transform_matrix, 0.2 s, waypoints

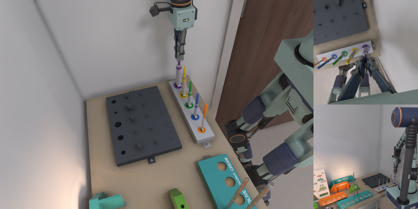R 426 -168 160, 0 0 -100, 18 -98 0, 8. Base. Camera 538 466 608, -1 -67 -75, -99 9 -6
matrix: 0.983 0.184 0.003 0.426 0.184 -0.983 -0.001 -0.168 0.003 0.001 -1.000 0.160; gripper: 0.008
base: 0.000 0.000 0.000

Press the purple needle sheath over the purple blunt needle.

matrix: 0.983 0.182 0.003 0.426 0.182 -0.983 -0.001 -0.168 0.002 0.001 -1.000 0.155; gripper: 0.000
